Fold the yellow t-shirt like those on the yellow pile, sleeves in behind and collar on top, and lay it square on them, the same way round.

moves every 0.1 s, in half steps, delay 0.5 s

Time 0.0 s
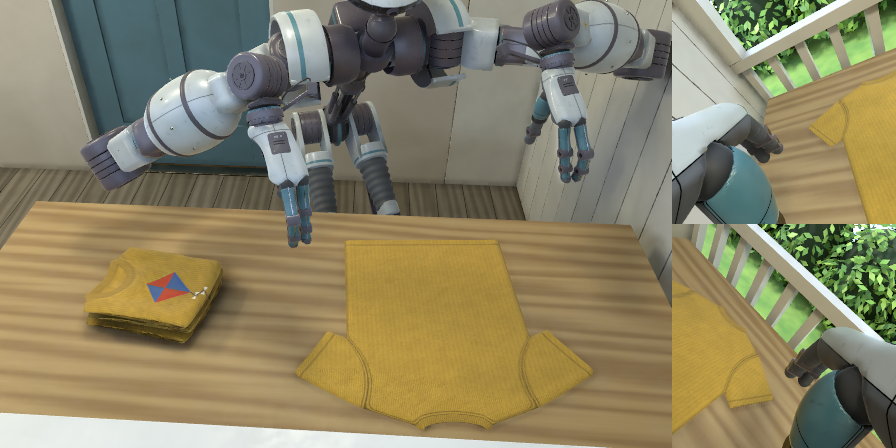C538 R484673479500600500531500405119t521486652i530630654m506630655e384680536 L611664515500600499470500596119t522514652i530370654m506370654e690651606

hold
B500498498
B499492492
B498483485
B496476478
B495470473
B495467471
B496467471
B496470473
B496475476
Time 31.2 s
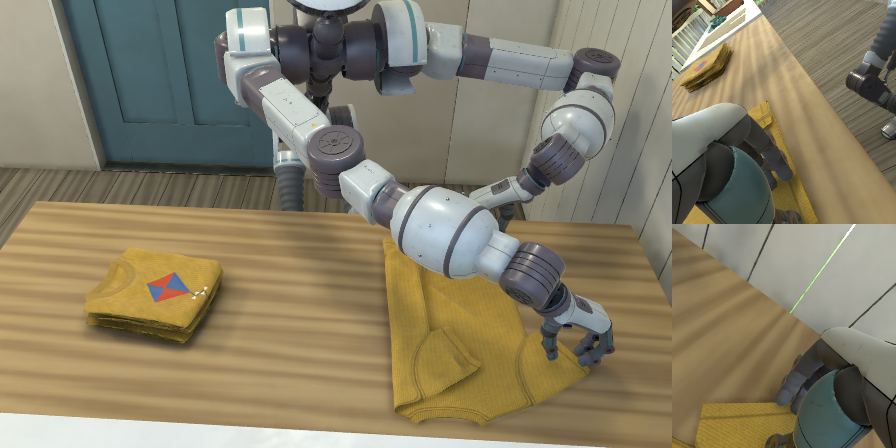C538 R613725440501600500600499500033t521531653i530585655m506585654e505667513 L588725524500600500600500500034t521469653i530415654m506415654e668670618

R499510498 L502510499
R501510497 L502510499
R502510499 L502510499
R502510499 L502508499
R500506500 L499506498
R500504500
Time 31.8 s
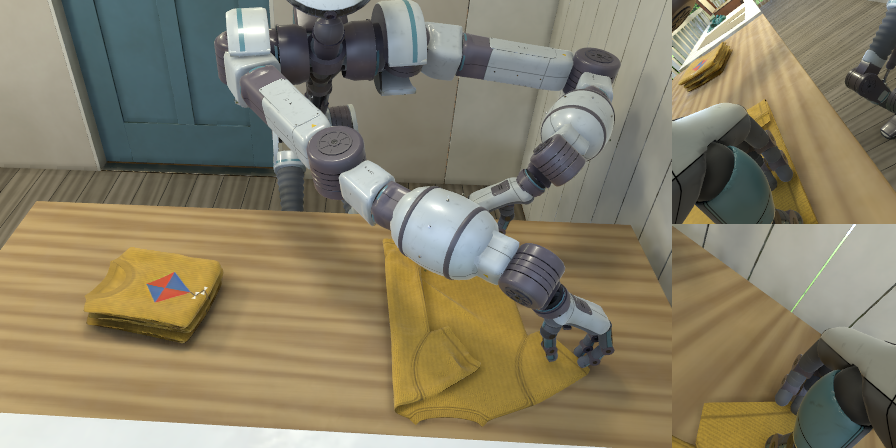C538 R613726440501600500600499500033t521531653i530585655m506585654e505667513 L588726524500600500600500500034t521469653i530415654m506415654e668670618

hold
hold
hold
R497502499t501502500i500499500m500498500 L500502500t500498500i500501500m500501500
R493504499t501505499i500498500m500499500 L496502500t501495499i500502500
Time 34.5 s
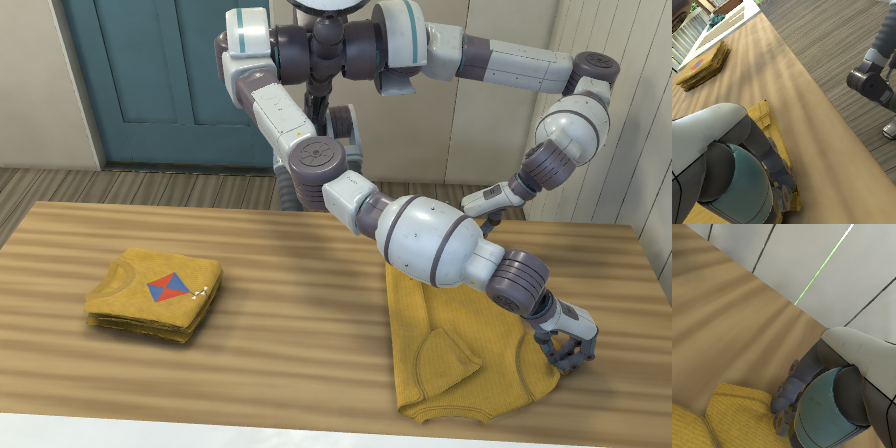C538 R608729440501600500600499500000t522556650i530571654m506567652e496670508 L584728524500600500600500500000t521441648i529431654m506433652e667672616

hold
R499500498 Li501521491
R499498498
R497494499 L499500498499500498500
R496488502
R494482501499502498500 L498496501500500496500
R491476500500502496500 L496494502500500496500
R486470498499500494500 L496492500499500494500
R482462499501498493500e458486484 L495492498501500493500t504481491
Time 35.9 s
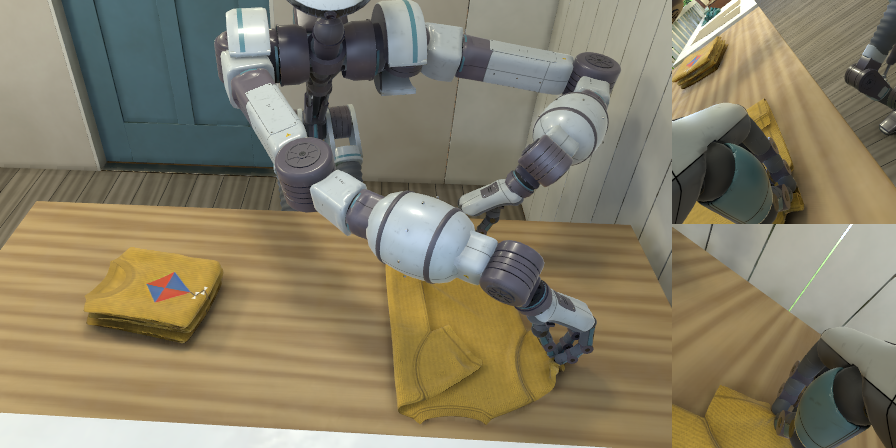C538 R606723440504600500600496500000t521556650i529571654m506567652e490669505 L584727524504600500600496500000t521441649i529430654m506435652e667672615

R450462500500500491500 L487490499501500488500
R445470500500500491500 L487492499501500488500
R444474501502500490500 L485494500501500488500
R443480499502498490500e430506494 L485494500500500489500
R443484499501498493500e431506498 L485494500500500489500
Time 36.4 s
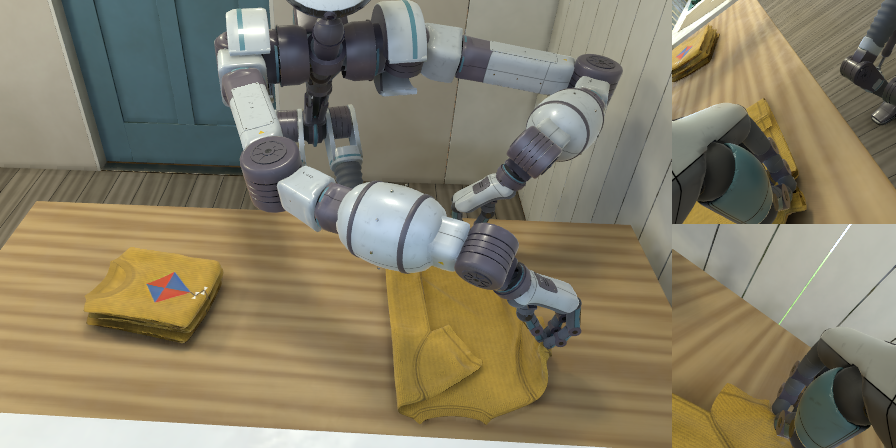C538 R598711440511599500599489500000t521556650i529571654m506567652e474665500 L582724524513599499599487500000t521440649i529430654m506436652e667671611

R441490500501500493500e431510498 L487496499500500491500
R440498503501500493500e430518500 L487498499500500491500
R440504498500500491500e431520502 L484500498500500489500
R443508499500500491500 L484500498500500489500
R443514499502500490500 L485502500501500488500
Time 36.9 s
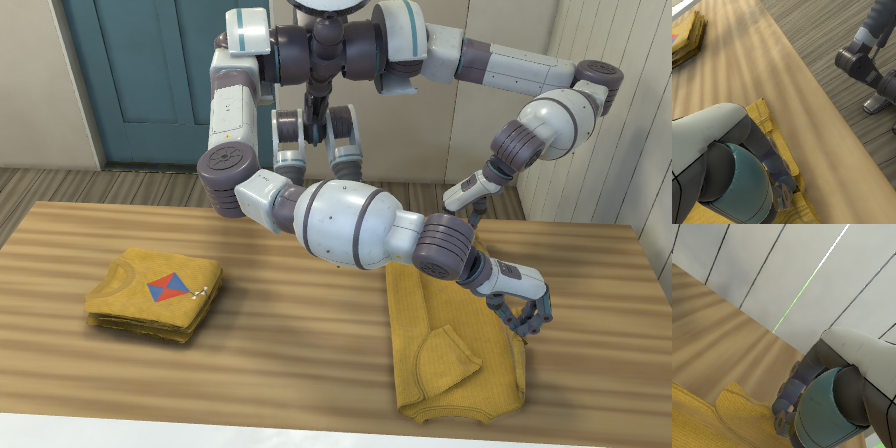C538 R584704440519598499598481500000t521556650i529571654m506567652e454666497 L579722524523597500597477500000t521440649i529430654m506436652e665672604

R445518500502498490500 L487504499501500488500
R447524499500500491500i500479492 L487506499500500489500
R452530499501500493500e449530514 L488506499500500489500
R454532501501500493500e454530514 L489506500500500489500
R459536501500500491500t503520491m501493497e460534513 L489508500500500489500
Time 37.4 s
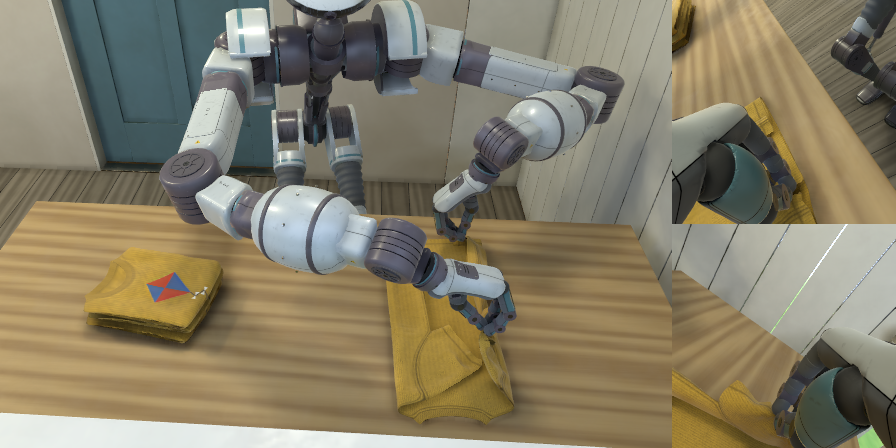C538 R569704440526597499597474500000t521556650i529571654m506567652e436670497 L575721524532595500595468500000t521440649i529430654m506436652e663673598

R462540499500500491500 L489510500500500489500
R471538498499500494500 L491508500500500491500
R478534499499500494500i497482492m500492497 L493508499500500491500
R485528500500500496500t503521490 L497506499501500493500
R487526501500500496500 L496506502500500496500
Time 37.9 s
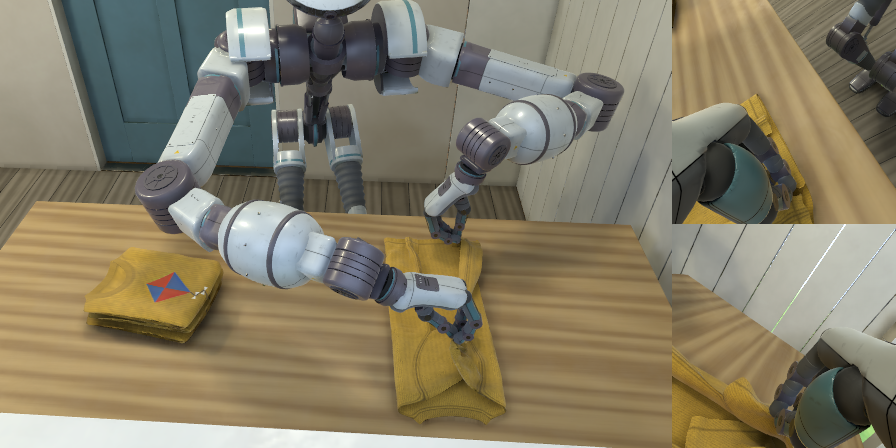C538 R556711440533594500594467500000t522558649i532567654m506567652e422679500 L572723523541591500591459500000t521440649i529430654m506436652e661674590

R491518500500500496500i499480491 L498504501500500496500
R494516501m501492496 L498504501500500496500
R497510499
R500506500
L500500500
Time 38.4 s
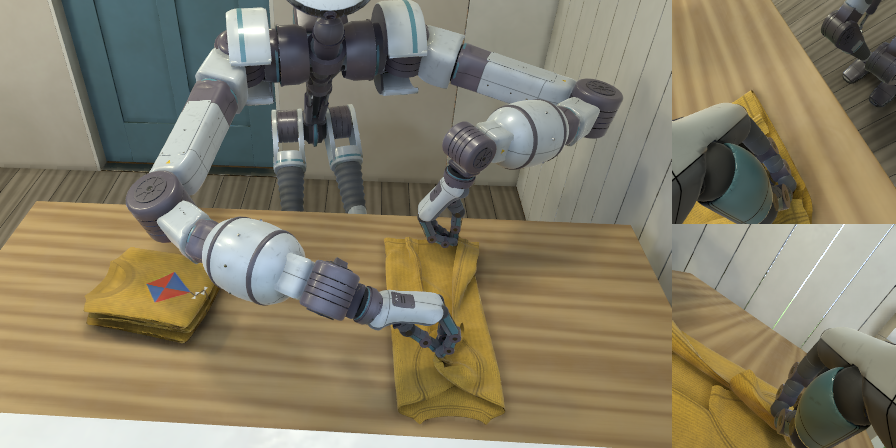C538 R550720440539592500592461500000t521558650i530568654m505566653e415688504 L571724523548588500588452500000t521440649i529430654m506436652e658676585

hold
hold
L497500499
R498502501 L496500500
L491500500
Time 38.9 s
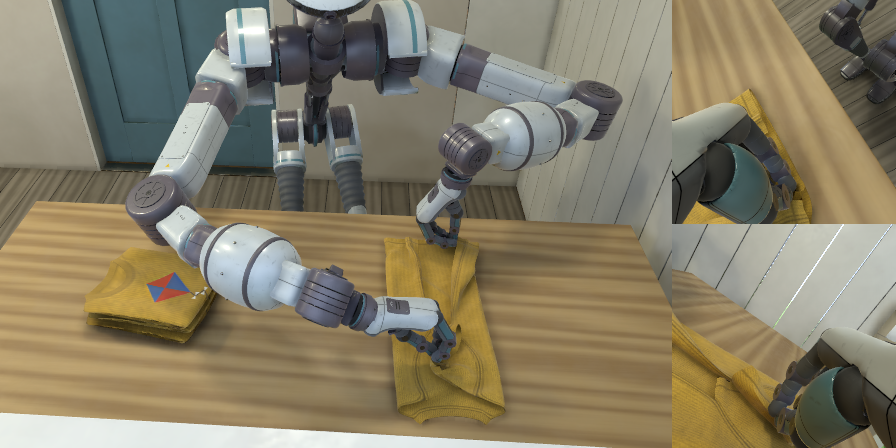C538 R549722440540592500592460500000t522559649i533567654m505565653e414691505 L571725523550587500587450500000t521440649i529430654m506436652e658676583

R497500499 L486500502
R497500499 L481500502
R496500500 L478500501
R496502500 L478500499
L478500501t500509505i501502501m499498503
R498502501 L478500501t500508505i501504501m499500503
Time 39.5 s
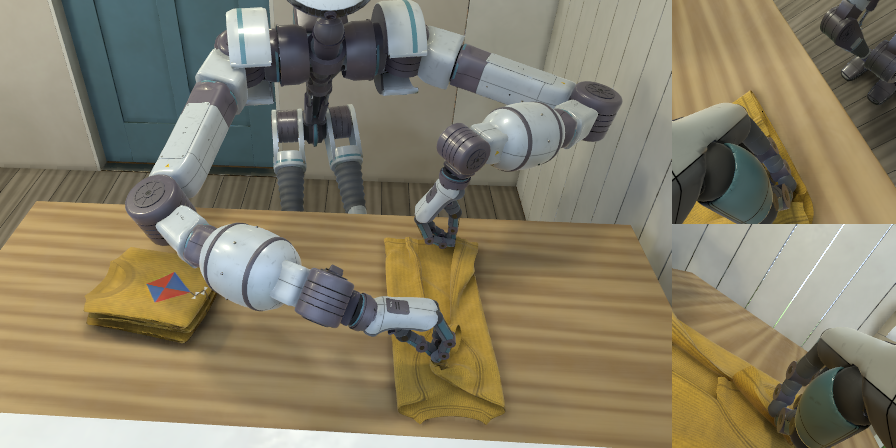C538 R549723440540592500592460500000t522559649i533567654m505565653e414691505 L569725523550587500587450500000t521440649i529430654m506436652e657676583

R496500502 L478500501t500507504i500505500
R496500500 L478500501t501496498i499509497m500502499
R496500500 L478500501t501498499i500504498m500501499
Li500503499
L496500500t501497499i500504499m500501500
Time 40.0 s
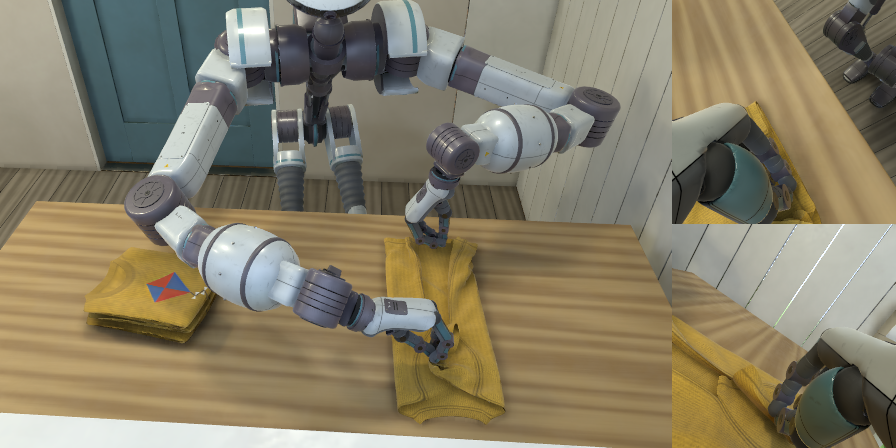C538 R548723440540592500592460500000t522559649i533567654m505565653e413691505 L564725524550587500587450500000t521443651i530429655m506435653e655678578

L500500500
hold
hold
hold
Lt501497499i500503499
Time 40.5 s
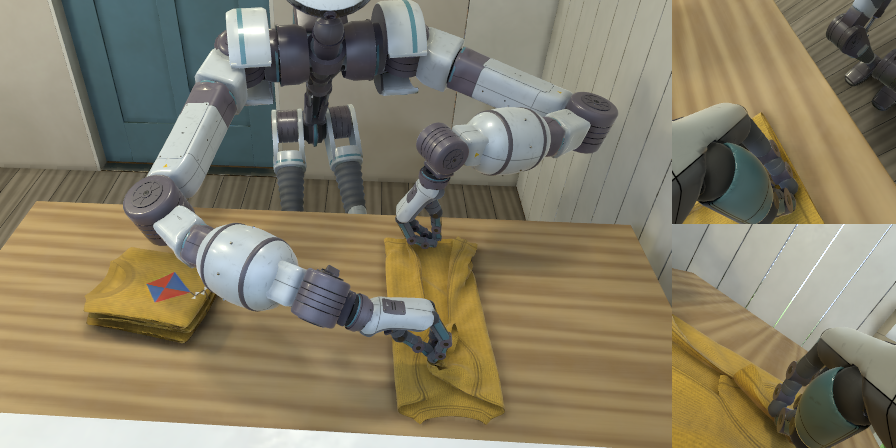C538 R547723440540592500592460500000t522559649i533567654m505565653e413691506 L559725524550587500587450500000t521448653i530433655m505436654e652679574

hold
Lt501498499
Ri496482492
Rt502507496i497490495m501501499 L502498499i500502499
Rt500484503i498508500m500515501 L506494499500500504500
R498498501t500471504i498523501m500518501 L512490497500500509500
R496496502t501472504i499522501m500523502 L516486497500500511500
R496496500t500478502i499516501 L522482495500500515500
R495498498 L528480494499500518500
R496498500i499502500 L534484494500500520500
R496496502 L539490494500500520500
R496496500 L541494495500500520500
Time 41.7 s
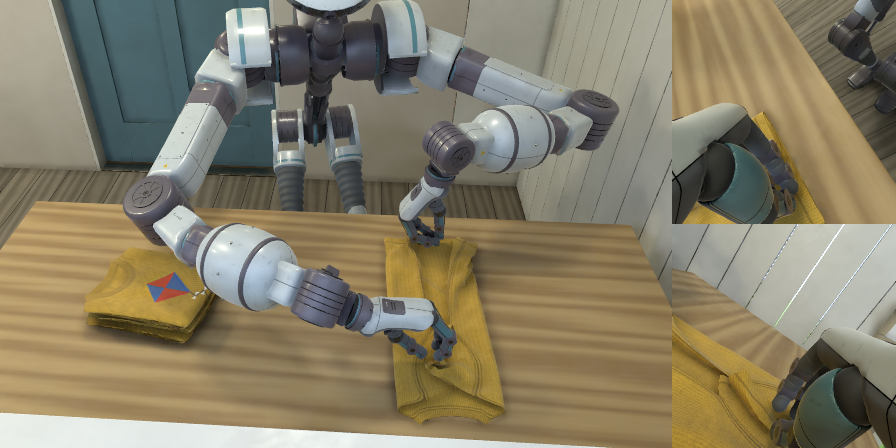C538 R547723440540592500592460500021t522540652i531582655m506580654e412691506 L561724523546589500589454500000t521448652i531434655m505436654e654679576

R496496500 L541498495499500518500
R496496500 L544498496500500515500
R496496500 L544498496500500515500
R496496500 L544498496500500515500
L544500496500500515500
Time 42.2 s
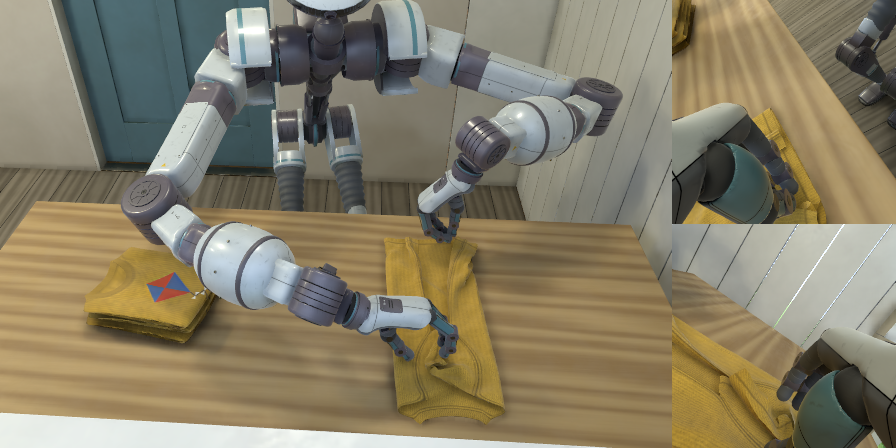C538 R546722440540592500592460500047t522525654i530592655m506592655e411691506 L568720522531595500595469500000t521448652i531434655m505436654e660676588

R497498499 L545500498500500515500
L542500497501500517500
L544506496500500515500
L544514496499500513500
L534520498499500512500
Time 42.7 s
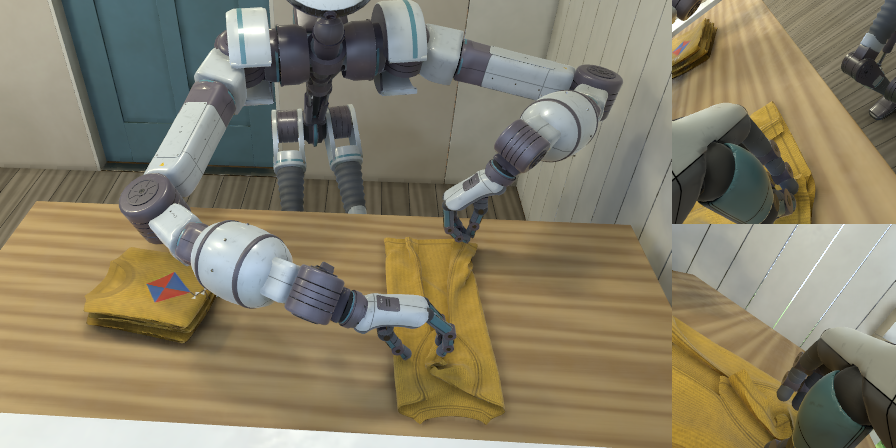C538 R545721440540592500592460500047t522525654i530592655m506592655e410691506 L579720521517599500599483500000t521448652i531434655m505436654e665674602

L523522498500500509500i499503499
L511522500e501496508
L504520498501500502500
L500514500
L498512501
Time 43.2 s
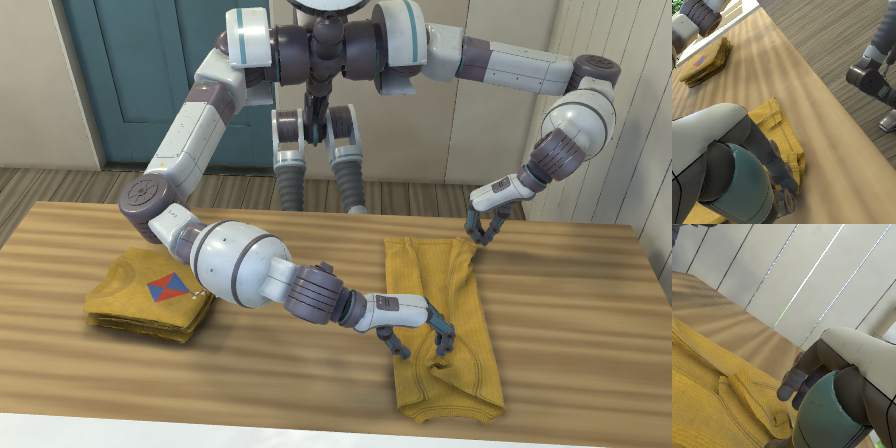C538 R544721440540592500592460500047t522525654i530592655m506592655e410691506 L589721520503600500600497500000t521448652i531434655m505436654e667672613

hold
Li500502499
hold
hold
R503498501501500502500
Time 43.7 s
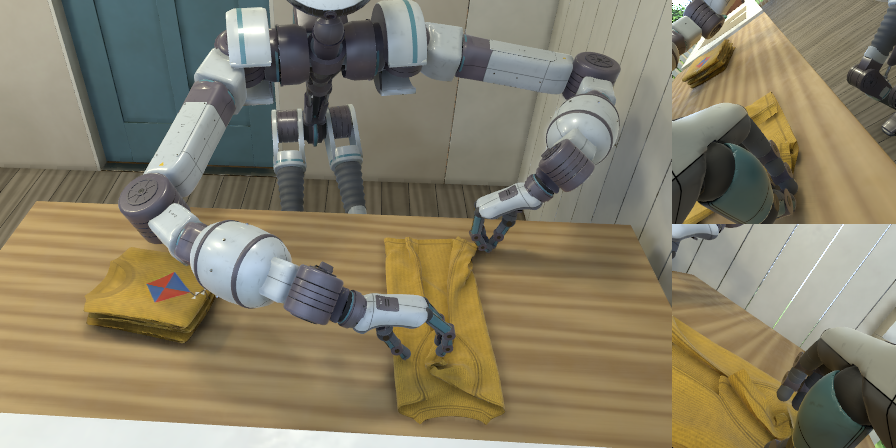C538 R544721440540592500592460500047t522525654i530592655m506592655e410691506 L591726520500600500600500499000t521448652i530434655m505436654e667672616

R508498503500500504500
R515496504500500511500
R520494506500500515500
R525492507501500522500
R527494506500500524500
R529494507499500527500e544442476
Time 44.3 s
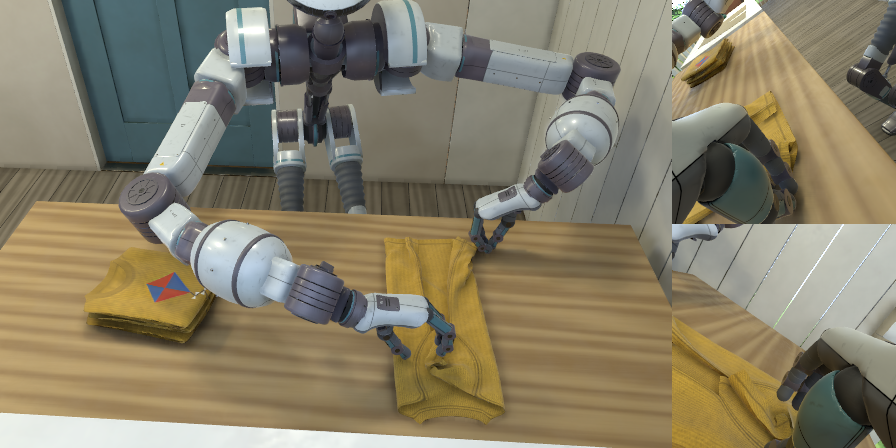C538 R545721440539592500592461499047t522525654i530592655m506592655e410690506 L591727520500600500600500499000t521448652i530433654m505436654e667672616

R527496506499500527500e544444481
R524496505501500526500e547448483
R519498505501500526500
R518500505501500526500
R515502504500500524500
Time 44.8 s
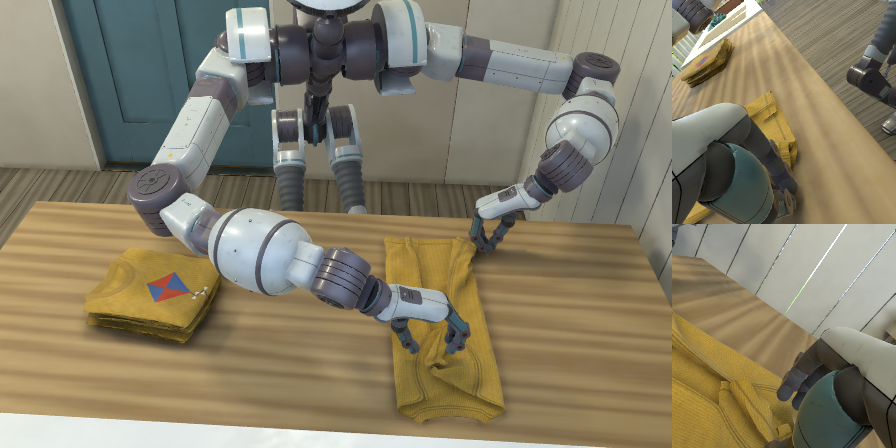C538 R550720442524597500597476500047t522525654i530592655m506592655e417682502 L591727520500600500600500500000t521448652i530433654m505436654e667672616

R513508505499500522500
R511512506498500521500 L498500501
R510514507499500518500 L494500501
R506512504500500515500 L491500500
R505510502500500511500 L489500500
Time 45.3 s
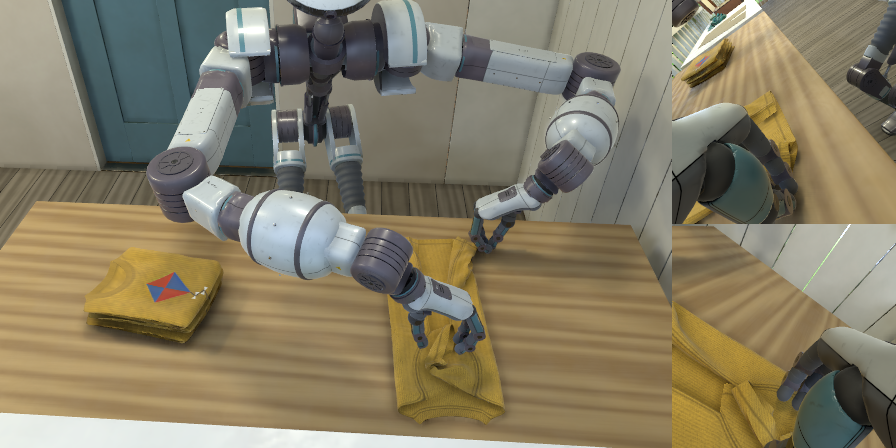C538 R554720443500600500600500500047t522525654i530592655m506592655e430669498 L591727520500600500600500499000t521448652i530433654m505436654e667672615

R503508501501500506500 L487500501t500498499
R498504501 L483500501
R494502501 L478498501t502486496i500509497m501504499
R489500500 L478498501t503475490i499517493m501508496
R483500501 L480500500t504469486i499521491m501509495
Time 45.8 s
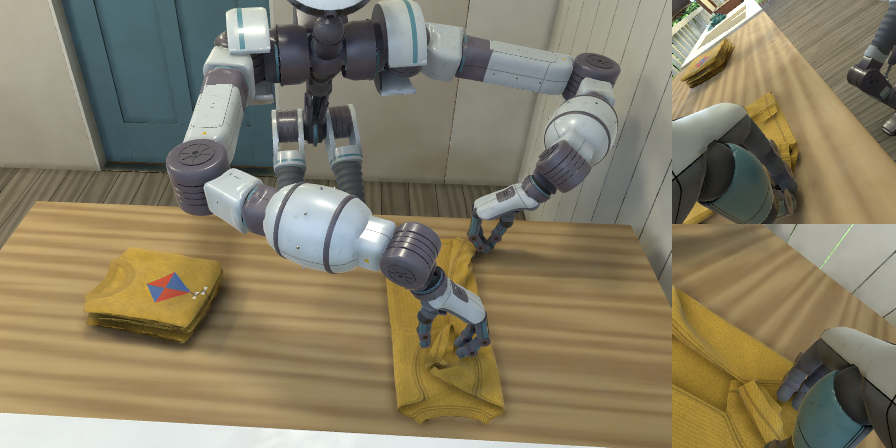C538 R556722444484599500599516500047t522525654i530592655m506592655e439664496 L590727520500600500600500500000t521448652i530433654m505436654e667673615

R476500500e478492499 L480500500
R471502500 L479500503i501522490
R470500500 L479500503i504522490
R468498501 L478500501
R467500499 L478500501e498498490
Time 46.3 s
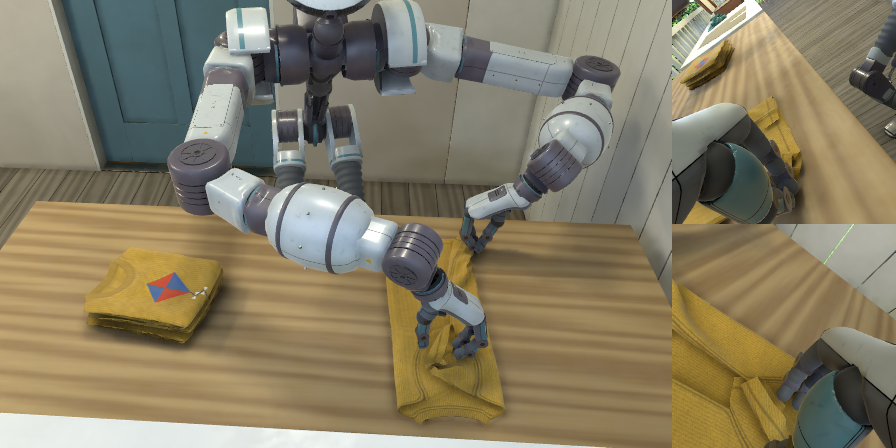C538 R554723444483598500598517500047t522525654i530592655m506592655e440664496 L585727520500600500600500500000t520445652i530434654m506438654e667674613

R467502499 L478500501
R467500499 L480500500t506471487
R468502501501500502500 L480502500
R467500499 L480500500
R467500499 L479500503
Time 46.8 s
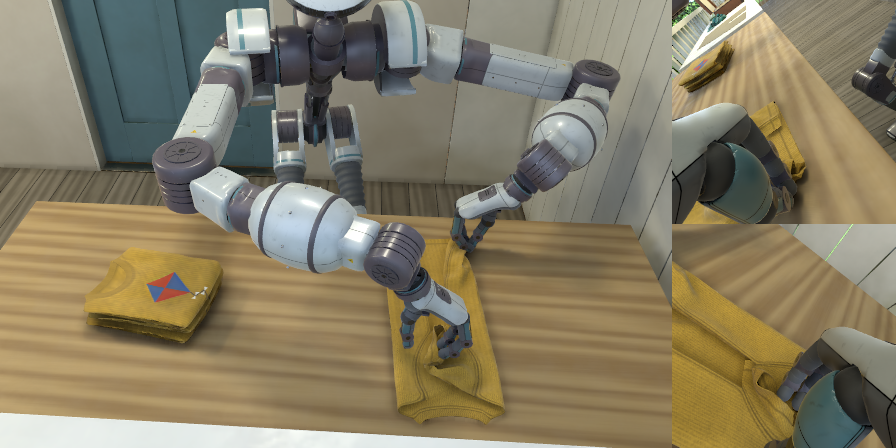C538 R547723444483598500598517500047t522525654i530592655m506592655e433663497 L580727520500600500600500500000t519444652i529434654m506438653e666675611

R467500499 L479500503
R467502499 L478500501
R467502499e472496506 L482500499
R470500500 L485500500
R475498498 L487500501
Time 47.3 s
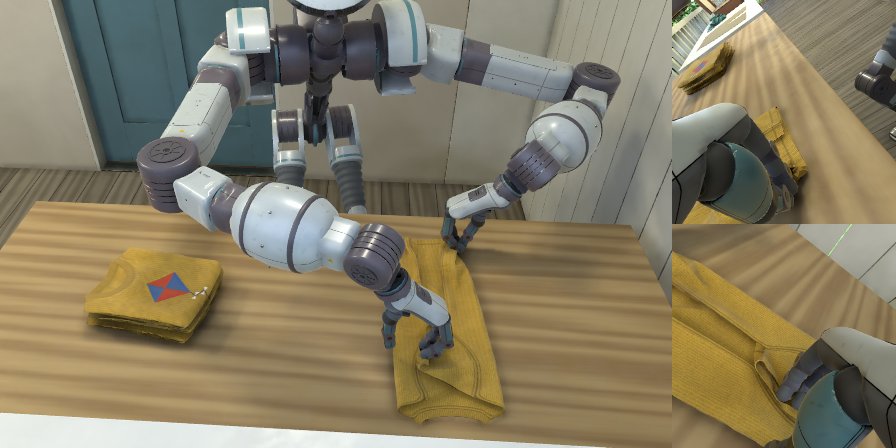C538 R538723444482598500598518500047t522525654i530592655m506592655e425664498 L575727520500600500600500500000t520444652i529434655m506438653e666676608

R482500499 L490500502
R487502499 L494500501
R491500500
R496500500 L497500499
hold
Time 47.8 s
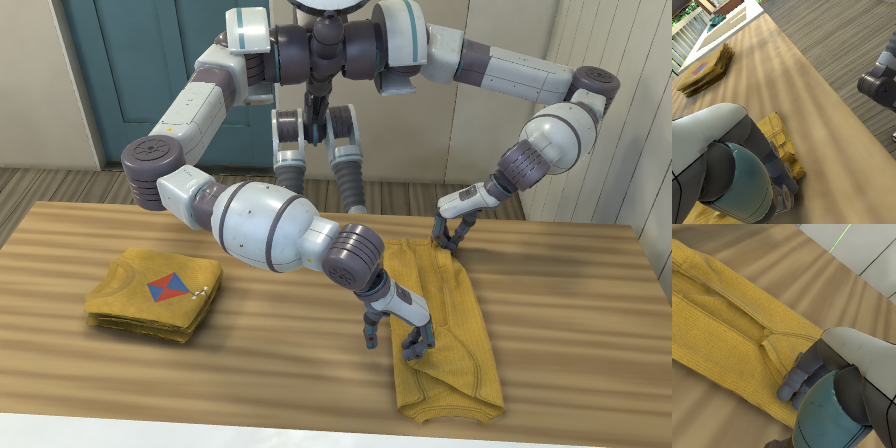C538 R530723444482598500598518500047t522525654i530592655m506592655e418664499 L570727521500600500600500500000t520444652i529434655m506438653e665677606

hold
hold
L504500500
L507496501t504481491i500514493m501502497
L513492501t503505499i500493500m500487502
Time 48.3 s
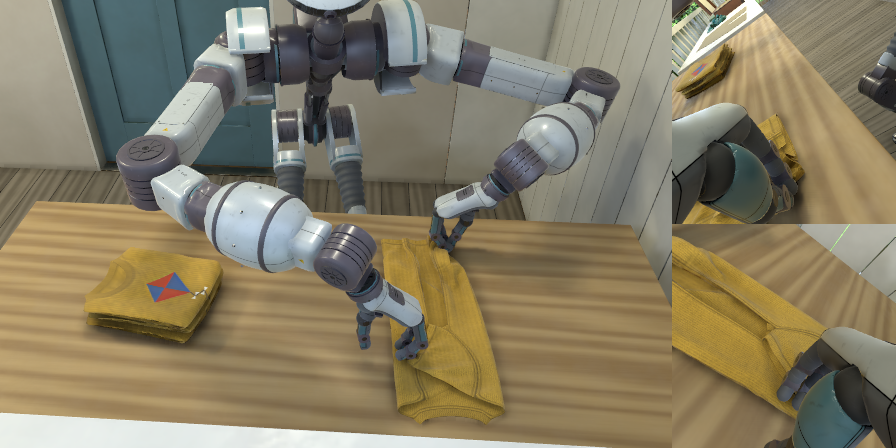C538 R527724444482598500598518500047t522525654i530592655m506592655e415664500 L569727521500600500600500499000t520444652i529434655m506438653e665678605

L520488500t502521502i500477502m500472504
L524486500t501528502i500483500m500477502
L524484500t500525502i500484500m500485499
L522480501
L520478500
L518476501
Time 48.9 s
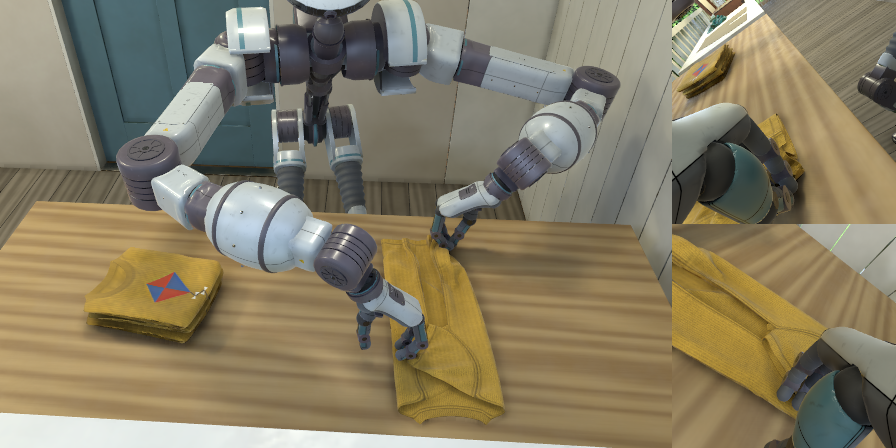C538 R527724444482598500598518500047t522525654i530592655m506592655e415664500 L571725521500600500600500500000t521445651i530430654m506430654e665677606

L518476501
L516476502
L513476501
L509482500
L504488500
